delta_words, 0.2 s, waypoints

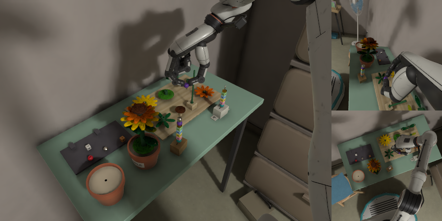R 58 433 601, -1 97 -24, -100 -3 -5, 0, tips 24 50 155, 26 80 157, 9 64 89, -15 61 79, -31 59 72. Base. Camera 1368, -1 67 74, 100 2 0

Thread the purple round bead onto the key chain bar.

R right 49 up 8 away 18 cw 6 tipright 1 close 1t501507497i501494497m500500500r500500500l501500500 B500500500
